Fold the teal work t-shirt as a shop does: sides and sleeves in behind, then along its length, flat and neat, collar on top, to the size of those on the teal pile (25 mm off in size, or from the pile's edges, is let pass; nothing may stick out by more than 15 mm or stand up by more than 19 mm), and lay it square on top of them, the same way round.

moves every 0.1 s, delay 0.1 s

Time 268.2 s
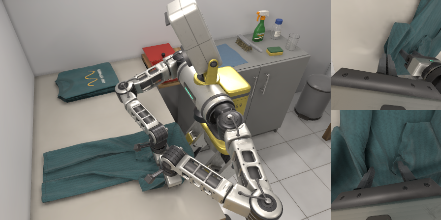C543 R492742418498600504467495594065e455686480 L501722386491597524468474591003e565671332

R499495501485500495500
R500496502486500495490
R499498505489500496487
R498500507494500498483
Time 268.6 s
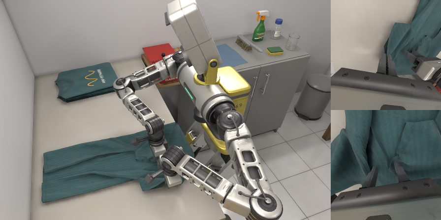C543 R492741419506598483467518593042e451689492 L501722386491597524468474591003e565671332

R498502506501500500500
R498503506507500502490
R497503506508500503500
R497502506507500503490
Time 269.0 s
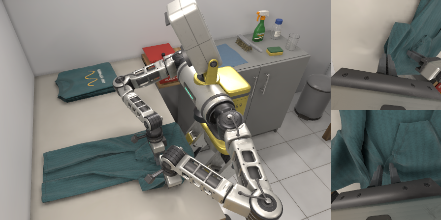C543 R491741422505599486467515593020e451689492 L501722386491597524468474591003e565671332

R498502506505500502500
R499501505503500501495
R498501505501500500495
R498500504
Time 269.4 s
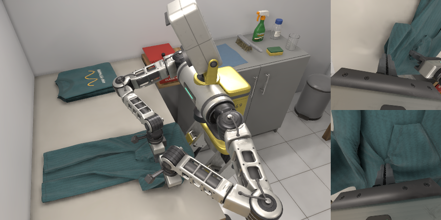C543 R490742425503600492467509594003e451688491 L501722386491597524468474591003e565671332

R499500503
R499500502
hold
hold
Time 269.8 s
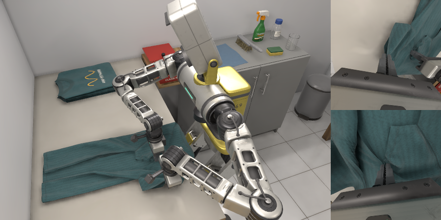C543 R489742426503600492467509594003e451688492 L501722386491597524468474591003e565671332

hold
R501497499
R501492498
R502488497
R503486497
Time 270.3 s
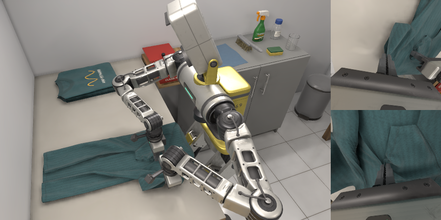C543 R490740425503600492467509594003e451686491 L501722386491597524468474591003e565671332

R503486498
R503488499
R502494499
hold
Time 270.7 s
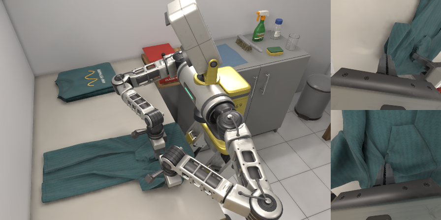C543 R491734424503600491467509594003e451684490 L501722386491597524468474591003e565671332

R500500500
hold
R500499500
R501496501
R501491502
R501483504499500500500
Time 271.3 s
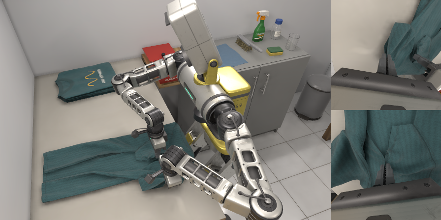C543 R491733425503600492467509594003e451683490 L501722386491597524468474591003e565671332

R501474506498500499500
R501466512498500499500
R499462517
R496461522499500499500
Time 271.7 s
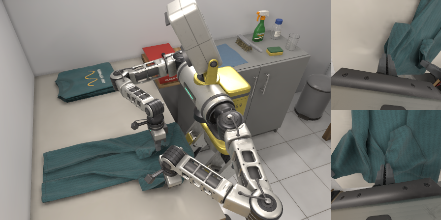C543 R492720429504599489467512594003e448677494 L501722386491597524468474591003e565671332

R494463526499500499500
R492466530499500500500
R491468532
R490472534e498477538
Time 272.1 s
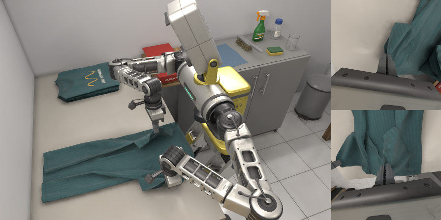C543 R489704441504599487467514594003e446669506 L501722386491597524468474591003e565671332

R489476535e501473543
R489482531e503484539
R491487526
R494493518
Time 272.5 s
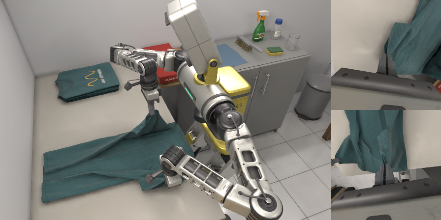C543 R484695455504599487467514593003e447662523 L501722386491597524468474591003e565672332

R496496511
R498499505
hold
hold
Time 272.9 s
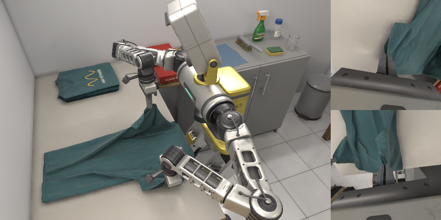C543 R483693459504599487467514593003e448662526 L501722386491597524468474591003e565672332

hold
hold
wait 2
R501501497
R503502492
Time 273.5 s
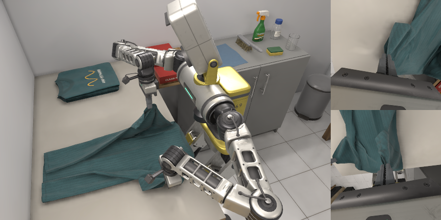C543 R483693459504599487467513594003e448662526 L501722386491597524468474591003e565672332

R505504485499500499500
R507507479
R510513473499500500500
R512517468499500500500
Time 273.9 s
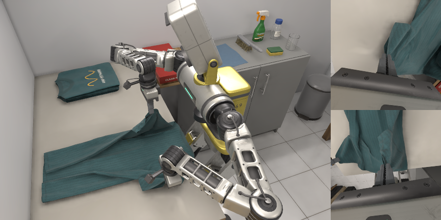C543 R486697450505599486467515593003e446663516 L501722386491597524468474591003e565672332

R512522465498500499500
R511526465
R511530468498500500500
R511532470498500500500
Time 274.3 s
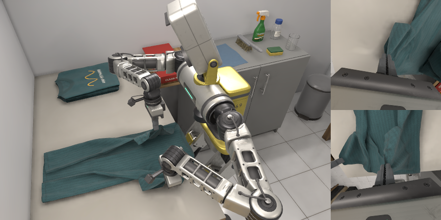C543 R491708435506599484467517593003e447668501 L501722386491597524468474591003e565672332

R509536474498500499500
R508538477
R507539481498500500500
R505538484498500500500
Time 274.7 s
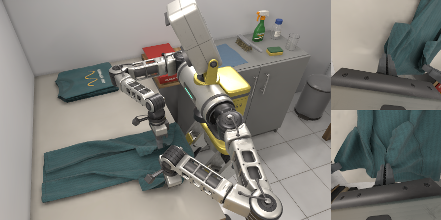C543 R495725424506598482467519593003e449677492 L501722386491597524468474591003e565672332

R503533489
R502526494499500500500
R501518497
R501511498499500499500
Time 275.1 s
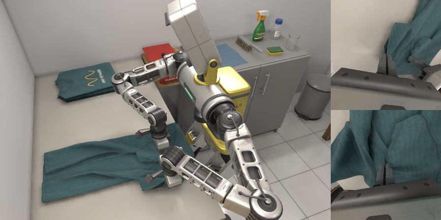C543 R496737421506598481468520592003e450684490 L501722386491597524468474591003e565672332

hold
R500501500
hold
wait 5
R499501504
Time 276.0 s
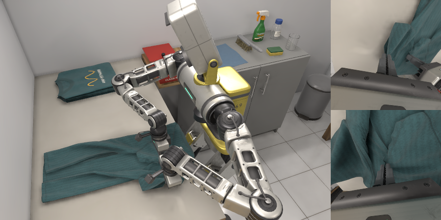C543 R496738421507598481468521592003e451685491 L501722386491597524468474591003e565672332

R499502507500500500512
R501500503
R503498498500500500519
R504497494
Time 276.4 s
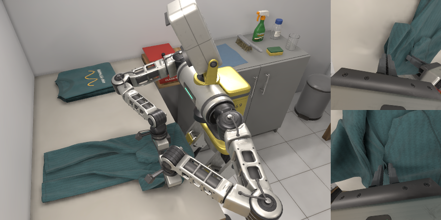C543 R496738422507598481468521592031e450685491 L501722386491597524468474591003e565672332

R504496492500500500509
R504491492
R503486494
R501487497
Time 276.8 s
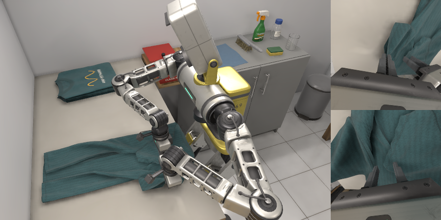C543 R498734419507598481468521592040e451683487 L501722386491597524468474591003e565672332

R499490499
R497487502
R495481505500500501500
R489475509
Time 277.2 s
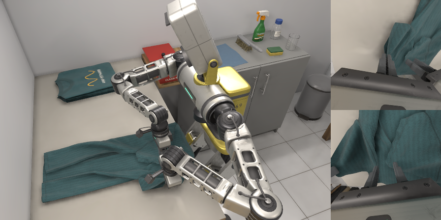C543 R497728420507598481468521592040e450680488 L501722386491597524468474591003e565672332

R482472514501500501500
R474473520
R469475523501500501503
R466477526501500501500
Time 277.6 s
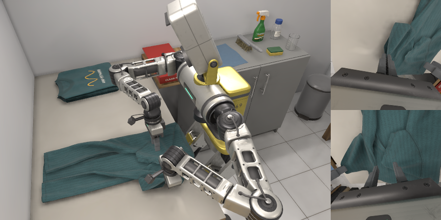C543 R486716428505598481467519593043e447673499 L501722386491597524468474591003e565672332

R464480527501501502500
R462484528501501502500
R462487529501500502500
R461488529501500503500
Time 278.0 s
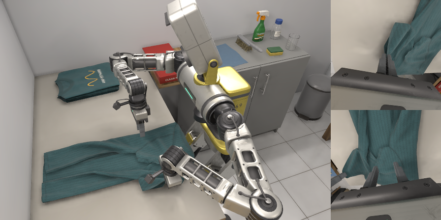C543 R470708440503598482468517593043e446670517 L501722386491597524468474591003e565672332

R461490528500501503500
R461492528500501503500
R460493529500500503500
R460494529499500503500
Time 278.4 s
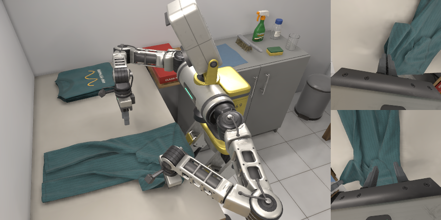C543 R452704453498598482467516593043e449669533 L501722386491597524468474591003e565672332

R460495529499501503500
R460496529499501503500
R461497528499501503500e510498523
R464498526499500503500e509497519
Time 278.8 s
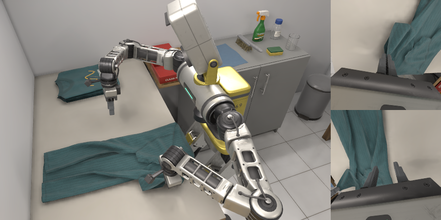C543 R435702466494598480468517593043e454669544 L501722386491597524468474591003e565671332

R468498522499500503500
R474499518499501503500
R480500514499501502500
R487500510
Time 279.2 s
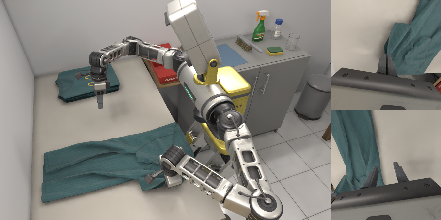C543 R423702475490597479468517593043e457669550 L501722386491597524468474591003e565671332

R492500505500500501500
R496500502
hold
hold
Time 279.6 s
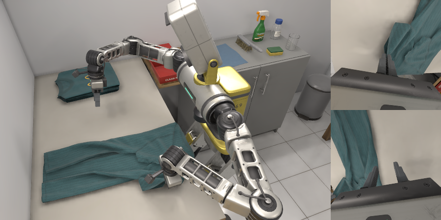C543 R421702476489597479468517593043e457669550 L501722386491597524468474591003e565671332

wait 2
L500496501
L500491502499500499500
L500483505497500497500
L500476510496500496500
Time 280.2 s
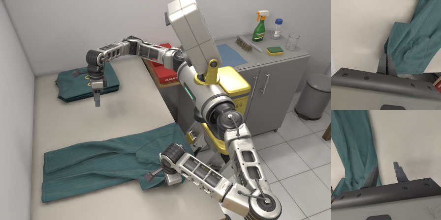C543 R421702476489597479468517593043e457669550 L501718387493597522468477592003e562671331

L499471516496501496500
L497470522495501495500
Re499500500 L495473528495500495500e446488506
L494478533496500496500
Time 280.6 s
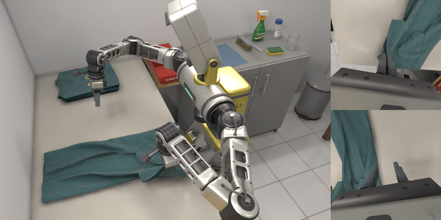C543 R421702476489597479468517593043e457669550 L500705397500599515467486593003e542668333

L493485536497500497500
L492491537498500498500
L492496534499500498500
L492499529
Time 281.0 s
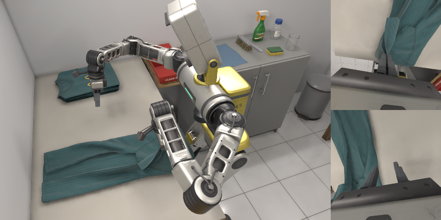C543 R421702476489597479468517593043e457669550 L497700413504599510467491594003e520663341

L494501520
L497501512
hold
L499500501
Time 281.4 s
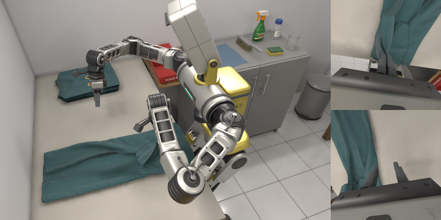C543 R421702476489597479468517593043e457669550 L495700419504599511467491594003e514662346

hold
hold
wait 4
L499501503
L497502507
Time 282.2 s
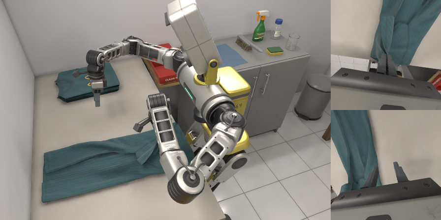C543 R421702476489597479468517593043e457669550 L495701419504599511467491594003e513662346

L493505514500500501500
L490509520501500502500
L488513525502500502500
L486517528502500503500
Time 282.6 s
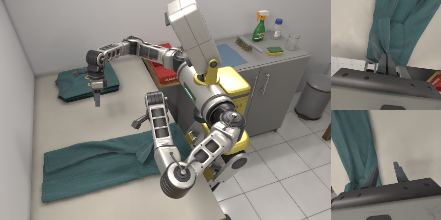C543 R421702476489597479468517593043e457669550 L491704428502599512467489594003e506664352

L485521528502500503500
L485525527503499503500
L486528525503499503500
L487530522502500503500
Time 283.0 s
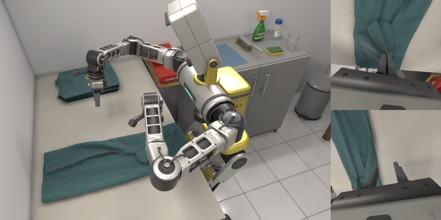C543 R421702476489597479468517593043e457669550 L485715440498599516467485593003e498670360

L489532518502500502500
L490532515502500502500
L492528511502500503500
L495524508502499502500
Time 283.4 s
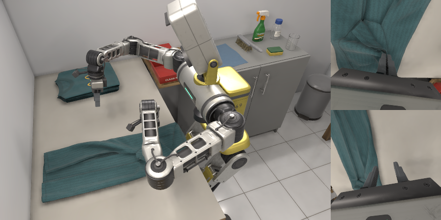C543 R421702476489597479468517593043e457669550 L480729446494598518468481593003e495678365

L497517504502499501500
L498510502501500501500
hold
hold
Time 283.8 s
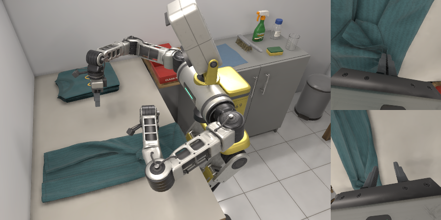C543 R421702476489597479468517593043e457669550 L479734448493598520468479592003e496681366

hold
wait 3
L501498499
L502495499
L506489499e500490497
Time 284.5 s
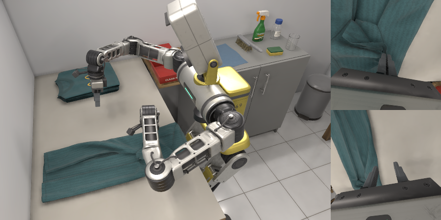C543 R421702476489597479468517593043e457669550 L480734448493598519468479592003e496681366

L509484498
L512483499
L515483501
L517488505
